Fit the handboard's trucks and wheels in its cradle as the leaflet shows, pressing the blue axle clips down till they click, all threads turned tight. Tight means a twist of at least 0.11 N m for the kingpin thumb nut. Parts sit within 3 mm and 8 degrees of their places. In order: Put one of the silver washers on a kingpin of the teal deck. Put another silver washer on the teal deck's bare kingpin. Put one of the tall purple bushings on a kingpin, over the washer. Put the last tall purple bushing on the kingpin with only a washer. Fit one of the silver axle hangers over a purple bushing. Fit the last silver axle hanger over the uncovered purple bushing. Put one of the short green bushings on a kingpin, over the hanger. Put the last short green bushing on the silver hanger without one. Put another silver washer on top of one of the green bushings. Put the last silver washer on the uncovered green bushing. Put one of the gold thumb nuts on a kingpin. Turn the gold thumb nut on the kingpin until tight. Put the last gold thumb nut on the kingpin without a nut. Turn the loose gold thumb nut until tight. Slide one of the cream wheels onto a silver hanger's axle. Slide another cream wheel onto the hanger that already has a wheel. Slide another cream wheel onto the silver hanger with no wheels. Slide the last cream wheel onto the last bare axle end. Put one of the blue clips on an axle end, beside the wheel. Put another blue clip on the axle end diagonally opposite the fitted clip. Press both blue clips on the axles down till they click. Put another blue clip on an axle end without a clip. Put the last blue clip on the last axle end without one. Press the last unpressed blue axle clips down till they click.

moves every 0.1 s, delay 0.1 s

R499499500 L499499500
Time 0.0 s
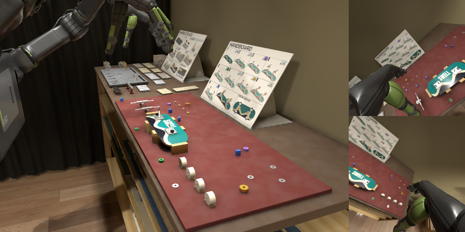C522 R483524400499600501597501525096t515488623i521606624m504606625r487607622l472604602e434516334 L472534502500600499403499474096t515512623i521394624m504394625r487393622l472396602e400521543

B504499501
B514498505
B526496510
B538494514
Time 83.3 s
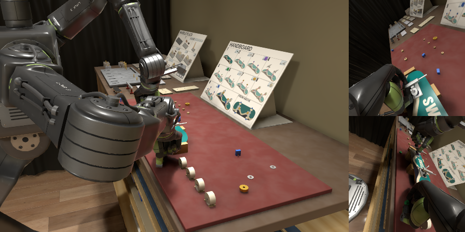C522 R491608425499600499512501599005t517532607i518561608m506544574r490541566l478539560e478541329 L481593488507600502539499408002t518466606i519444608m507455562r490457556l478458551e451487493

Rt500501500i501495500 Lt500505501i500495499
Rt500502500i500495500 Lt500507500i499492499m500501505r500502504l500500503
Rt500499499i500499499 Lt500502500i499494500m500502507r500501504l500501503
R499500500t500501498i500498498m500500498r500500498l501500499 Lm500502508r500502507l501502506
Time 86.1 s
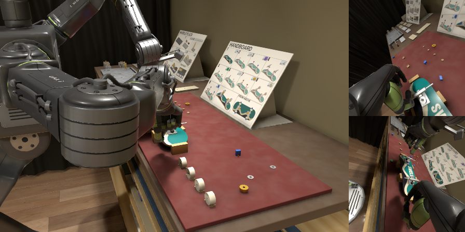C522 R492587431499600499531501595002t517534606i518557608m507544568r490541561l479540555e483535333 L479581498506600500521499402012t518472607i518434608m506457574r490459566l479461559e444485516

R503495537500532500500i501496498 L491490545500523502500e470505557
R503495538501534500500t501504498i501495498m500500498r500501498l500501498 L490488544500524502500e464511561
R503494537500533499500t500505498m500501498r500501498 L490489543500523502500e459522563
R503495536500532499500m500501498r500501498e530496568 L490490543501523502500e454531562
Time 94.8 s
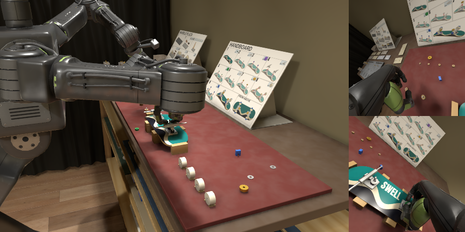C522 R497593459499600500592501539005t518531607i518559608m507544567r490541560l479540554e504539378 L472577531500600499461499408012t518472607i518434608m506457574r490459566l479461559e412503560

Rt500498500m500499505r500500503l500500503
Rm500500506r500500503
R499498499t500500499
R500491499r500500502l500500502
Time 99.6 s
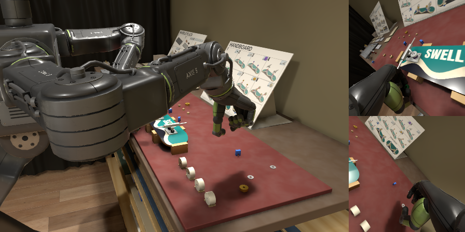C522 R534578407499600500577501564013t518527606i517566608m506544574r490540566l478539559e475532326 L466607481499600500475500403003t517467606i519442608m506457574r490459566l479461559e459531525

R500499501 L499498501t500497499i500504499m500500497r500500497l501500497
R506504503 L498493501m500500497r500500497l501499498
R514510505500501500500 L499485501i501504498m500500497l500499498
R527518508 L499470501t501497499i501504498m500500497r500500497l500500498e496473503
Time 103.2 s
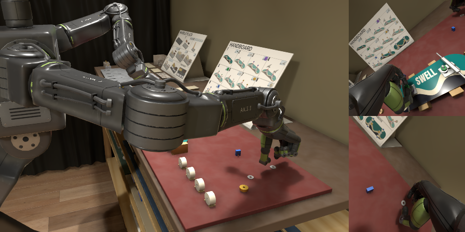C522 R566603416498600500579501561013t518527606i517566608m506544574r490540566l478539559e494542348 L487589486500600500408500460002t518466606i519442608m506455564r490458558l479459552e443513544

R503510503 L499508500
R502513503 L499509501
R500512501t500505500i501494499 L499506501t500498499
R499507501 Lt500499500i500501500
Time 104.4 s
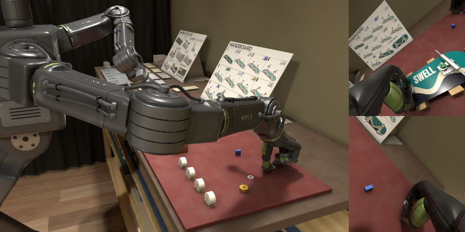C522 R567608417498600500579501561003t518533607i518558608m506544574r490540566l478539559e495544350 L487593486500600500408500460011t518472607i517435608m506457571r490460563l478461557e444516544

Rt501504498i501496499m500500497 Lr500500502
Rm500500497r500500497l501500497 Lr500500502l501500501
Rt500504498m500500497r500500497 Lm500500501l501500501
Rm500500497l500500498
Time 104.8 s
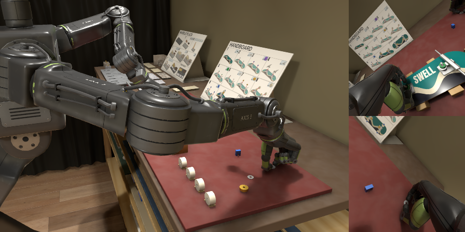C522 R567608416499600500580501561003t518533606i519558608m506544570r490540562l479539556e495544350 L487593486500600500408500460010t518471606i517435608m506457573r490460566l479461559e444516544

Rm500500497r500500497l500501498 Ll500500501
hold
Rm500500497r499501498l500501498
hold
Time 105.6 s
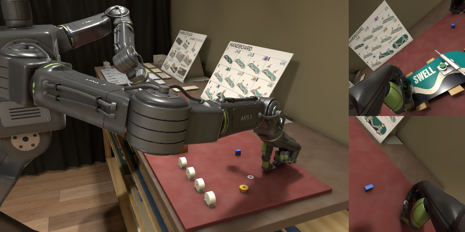C522 R567608416499600500580501561003t518533606i519559608m506545564r490543557l478541552e495544350 L487593486500600500408500460010t518471606i517435608m506457574r490460566l479461560e444515544

hold
hold
hold
hold
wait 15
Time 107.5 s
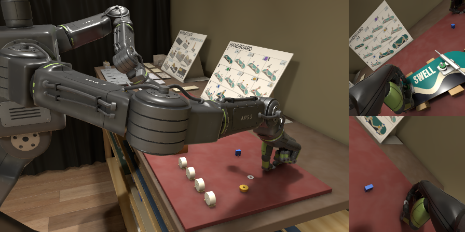C522 R567608416499600500580501561003t518533606i519559608m506545564r490543557l478541552e495544350 L487593486500600500408500460010t518471606i517435608m506457574r490460566l479461560e444515544

hold
R498495500 L499492501t499504500i499496500
R497489501 L499484501
R494483505500501499500 L498478503
R488482510 L498478507500501500500
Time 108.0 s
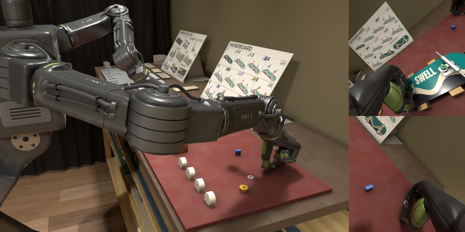C522 R566605417499600500580501560003t518533606i519558608m506545564r490543557l478541552e494543349 L487588486500600500408500460016t517475606i517431608m506457574r490460566l479461560e442512545

R477483519500502500500e500489498 L497483518500503500500
R466486529500504500500 L496490531500506500500
R458486536499504500500 L495492544499508500500e453501535
R455485538499504500500 L495491551499509500500
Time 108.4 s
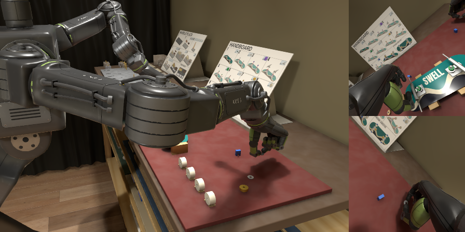C522 R554599428499600500582501557003t518533606i519558608m506545564r490543557l478541552e494539349 L486582498499600500406499467016t517475606i517431608m506457574r490460566l479461560e428511555

R455484538500504501500 L495491554500509500500
R456485537500505501500 L495491553500509500500
R457485536500505500500t501503499i501495497 L495491552500510500500
R456486536500504500500 L496491553501510500500e451513513
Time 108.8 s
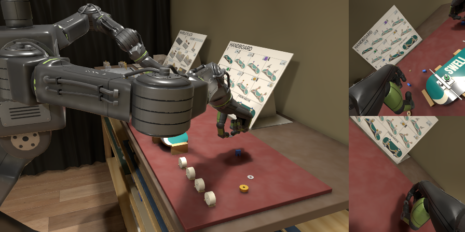C522 R537593442499600499586501551003t518533606i519558608m506545564r490543557l478541552e498538356 L484579518499600499402499479016t517475606i517431608m506457574r490460566l479461560e402516567

R456486536500504501500 L496491553501510500500e456513509
R456485537500504501500 L495490551500509500500e464513505
R456485537500504500500e512491544 L495492544500508500500e472511503
R456486536500504500500e510490548 L497495534501507499500e483508501
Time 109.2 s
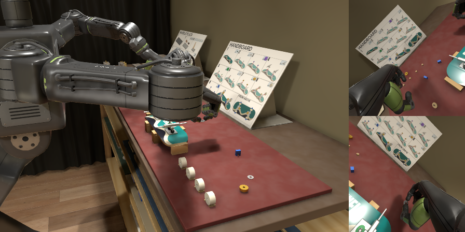C522 R516587460499600500589501545003t519533607i519558608m506545564r490543557l478541552e503535372 L481575543500600499400500494016t517475606i517431608m506457574r490460566l479461560e386522569

R456485535500505500500 L498500522501505499500
R456485535500505500500 L498505511
R457486535500504500500
R459489533500503501500e495492555 L499501499
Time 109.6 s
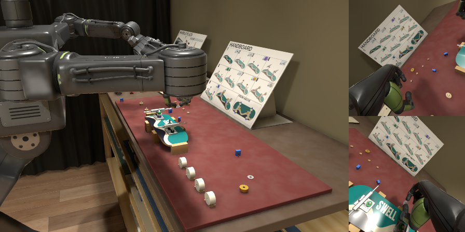C522 R499581474499600500592501540003t519533607i519558608m506545564r490543557l478541552e505532395 L481577549501600499400501498016t517475606i517431608m506457574r490460566l479461560e383524570

R465500528500503501500
R472512521500503500500
R484518511 L500499498
R494515503
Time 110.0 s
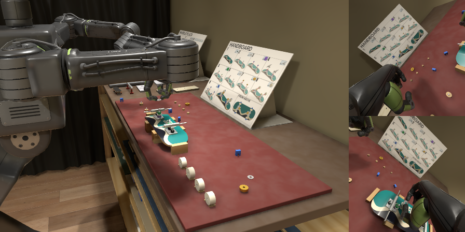C522 R485583485499600500593501536003t519532607i519558608m506545564r490543557l478541552e502534410 L481577549501600499400501498016t517475606i517431608m506457574r490460566l479461560e383523570

R499509499
hold
hold
hold
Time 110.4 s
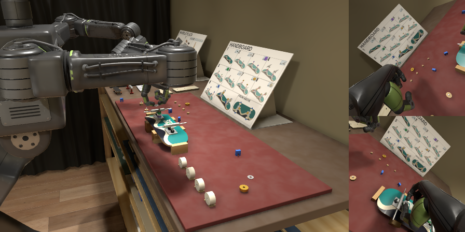C522 R485587486499600500593501535003t519532607i519558608m506545564r490543557l478541552e502535411 L481577549500600499400500498016t517475606i517431608m506457574r490460566l479461560e383523570

hold
hold
Rt500504497i500497498 L500498497
hold
hold
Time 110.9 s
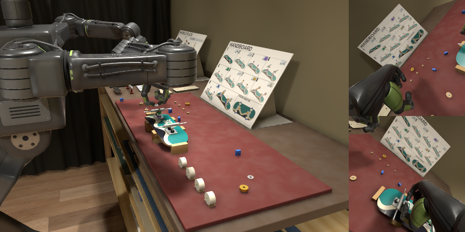C522 R485587486499600500593501536003t519533607i519558608m506545564r490543557l478541552e502535411 L481577549501600499400500498016t517475606i517431608m506457574r490460566l479461560e384523570

hold
hold
hold
hold
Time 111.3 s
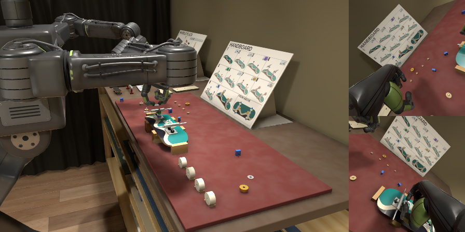C522 R485587486499600500593501536003t519533606i518559608m506545564r490543557l478541552e502535411 L481577549501600499400501498016t517475606i517431608m506457574r490460566l479461560e384523570

R503502496
R506506494
R506507495
R504505497
R501503498
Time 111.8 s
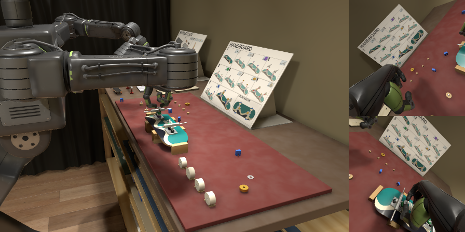C522 R487589484499600500593501536003t519533606i518559608m506545564r490543557l478541552e502537408 L481577549500600499400500498016t517475606i517431608m506457574r490460566l479461560e384523570

R498501499
R498500499
hold
hold
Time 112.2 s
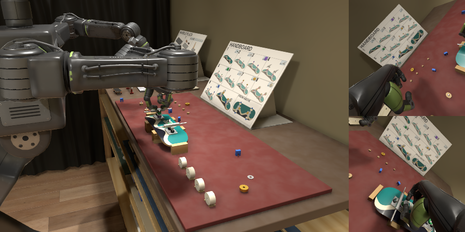C522 R487590484499600500593501536003t519533606i518559608m506545564r490543557l478541552e502537408 L481577549501600499400501498016t517475606i517431608m506457574r490460566l479461560e384523570

hold
R499503499
R499506499t499502499i500497499
R499505499t500501500i500499500
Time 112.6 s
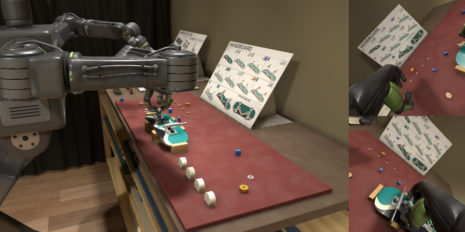C522 R487591484499600500593501536003t519533606i518559608m506545564r490543557l478541552e502538408 L481577549501600499400501498016t517475606i517431608m506457574r490460566l479461560e384523570

Rt500499500i500501500
Rt501496500i500503499
Rt500494500i499506500
Rt499496500m500499504r500498503l500498502
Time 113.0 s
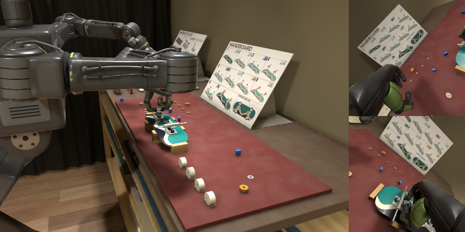C522 R487592484499600500593501536010t519529606i518563608m506545564r490542557l478541552e502538408 L481577549501600499400501498016t517475606i517431608m506457574r490460566l479461560e384523570

Rt499499500m500500506r500499505l501498503
Rm500500506r500499503l501499505
R500497499t500499500i500502500m500500505r500500502l500500504
R500490499m500500502r500500502l500500503
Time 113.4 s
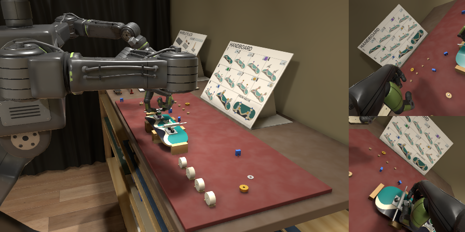C522 R487591484499600500593501536012t518528606i517566608m506544572r490541562l478540557e502538408 L481577549501600499400500498016t517475606i517431608m506457574r490460566l479461560e384523570

R500483498m500500502e500488501
R501476496t499500500m500500502r500500502l500500502e501483498 Le500501500
R504473492r500500502
R511482482r500500502
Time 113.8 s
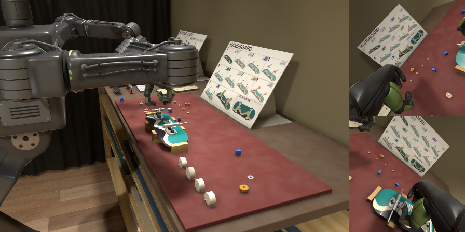C522 R489582482499600500593501536012t517528606i518567608m506544574r490541564l478539559e503532407 L481577549501600499400501498016t517475606i517431608m506457574r490460566l479461560e384523570

R519495472l501500501
R527503463r500499501
R531505457r500499501
R533506454500501500500e499501442
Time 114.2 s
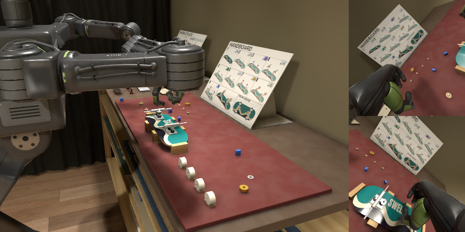C522 R501583466499600500594501535012t517528606i518567608m506544574r490540566l479539560e505533388 L481577549501600499400500498016t517475606i517431608m506457574r490460566l479461560e384523570

R533506453
R532505454
R532505454
R533505455
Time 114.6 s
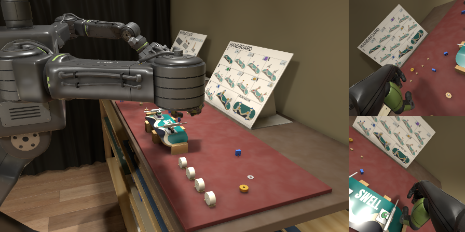C522 R514586449499600500594501535012t517528606i518567608m506544574r490540566l479539560e501535364 L481577549501600499400501498016t517475606i517431608m506457574r490460566l479461560e383524570

R533505454e480501453
R533505453e478499457
R533505454e478499463
R533506454
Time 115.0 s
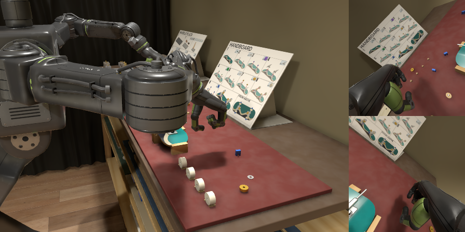C522 R530589427499600500594501535012t517528606i518567608m506544574r490540566l479539560e492535345 L481577549501600499400501498016t517475606i517431608m506457574r490460566l479461560e383524570

R533505455
R532506455500501500500
R530509458
R524517466
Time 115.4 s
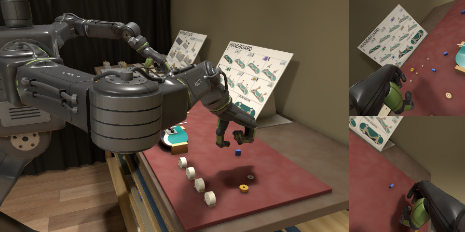C522 R544593409498600500594502534012t517528606i518567608m506544574r490540566l479539560e484536335 L481576549501600499400501498016t517475606i517431608m506457574r490460566l479461560e383523570

R517525475
R508524487
R502517495
R500508500
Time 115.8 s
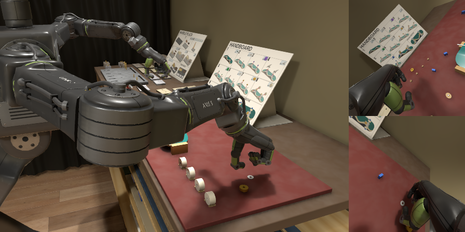C522 R547602404498600500594502534012t517528606i518567608m506544574r490540566l479539560e482539333 L481577549500600499400500498016t517475606i517431608m506457574r490460566l479461560e384523570

R499502500
hold
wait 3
R499498500
hold
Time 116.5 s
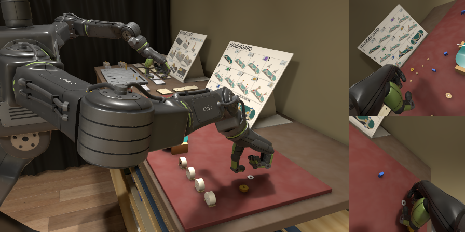C522 R547602404499600499594502534012t517528606i518567608m506544574r490540566l479539560e482539333 L481577549500600499400500498016t517475606i517431608m506457574r490460566l479461560e384523570

hold
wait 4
R503505500
R505511501
R504513501
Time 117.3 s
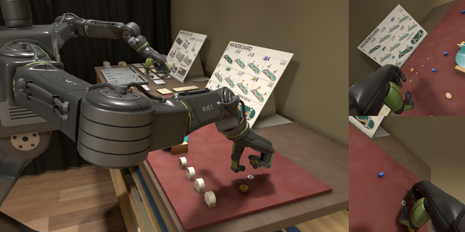C522 R549605404499600499594502534012t517528606i518567608m506544574r490540566l479539560e483540334 L481576549501600499400500498016t517475606i517431608m506457574r490460566l479461560e383523570

R501512500t500505500i500495500e502501502
R499507500
R499502500i501495500
Ri501495500
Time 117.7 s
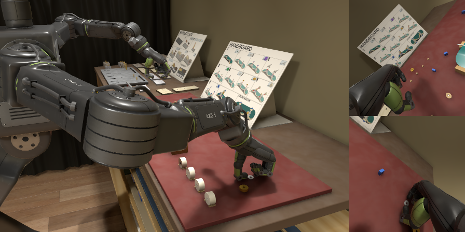C522 R549608404499600500594501534006t517532606i518563608m506544574r490540566l479539560e484541335 L481577549500600499400500498016t517475606i517431608m506457574r490460566l479461560e383524570

Ri501495500
Rt500502500i500495500
Rt500503500i500495500
Rt501500499i500499499
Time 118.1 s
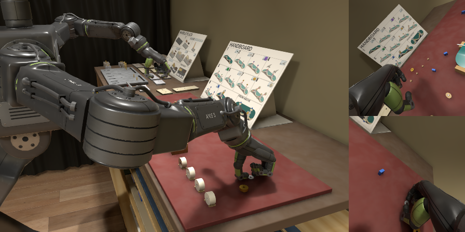C522 R549608405499600500594501534003t517533607i518558609m506544574r490540566l479539560e484541335 L481577549501600499400501498016t517475606i517431608m506457574r490460566l479461560e383524570

Rt501502498i501497498m500500499r500500498l500500498
R499501499t501503497i501496497m500500497r500500497
Rt500504498r500500497l500500497
Rm500500497r500500497
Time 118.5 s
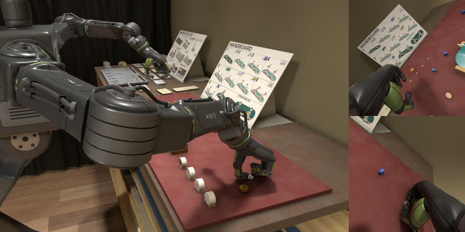C522 R549608404499600500594501534003t518533606i519559608m506544571r490540563l479539558e484541335 L481576549501600499400500498016t517475606i517431608m506457574r490460566l479461560e384524570

Rm500500497r500500497l501500498
R499497499m500500497r500500497l501501498
R499492499
R498486502m500500497r500501498l500500498
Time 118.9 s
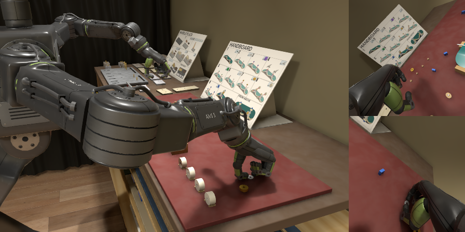C522 R549608404498600499594502534003t517533607i519559608m506544568r490540560l479540555e484540335 L481577549500600499400500498016t517475606i517431608m506457574r490460566l479461560e384524570

R494483506
R485483514m500500497r500501498l500500498
R476484524
R469485532
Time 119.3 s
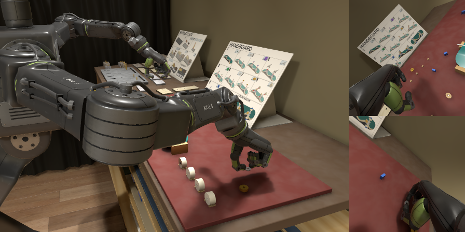C522 R545601409499600500594501534003t517533607i519559608m506544565r491541558l479540553e484539335 L481576549500600499400500498016t517475606i517431608m506457574r490460566l479461560e383524570

R464484536r499501499l500501499e512497514
R461483538e515495518
R461483538e517496521
R461484538e519497526
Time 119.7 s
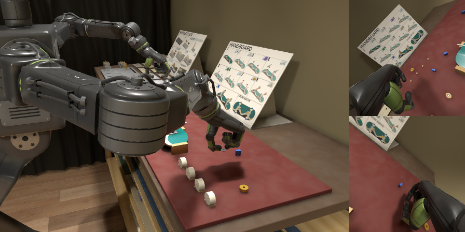C522 R530595424499600500594501534003t517533607i519559608m506544564r490542557l478541552e490538342 L481577549500600499400500498016t517475606i517431608m506457574r490460566l479461560e384523570

R462484538e521495532
R463484538e522493538
R462485537
R461483537
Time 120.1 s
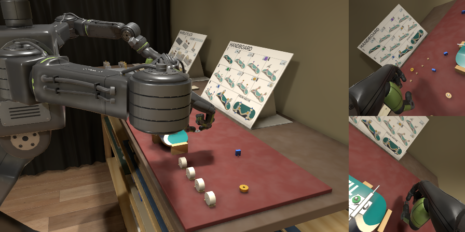C522 R513588441499600500594501534003t517533607i519559608m506544564r490542557l478541552e499536358 L481577549500600499400500498016t517475606i517431608m506457574r490460566l479461560e383524570

R463484536
R467489532
R473496527
R482504517
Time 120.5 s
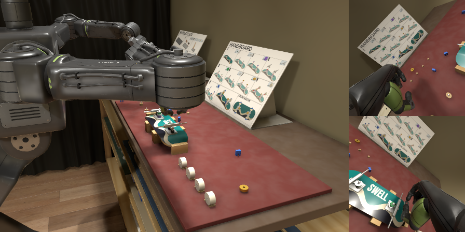C522 R497583457499600500594501534003t517533607i519559608m506544564r490542557l478541552e504534378 L481577549501600499400501498016t517475606i517431608m506457574r490460566l479461560e383524570

R491510507e503503513
R497510500
hold
hold
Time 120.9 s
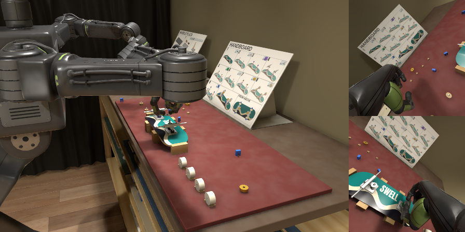C522 R495586459499600500594501534003t517533607i519559608m506544564r490542557l478541552e505535381 L481577549501600499400501498016t517475606i517431608m506457574r490460566l479461560e384524570

hold
hold
hold
hold
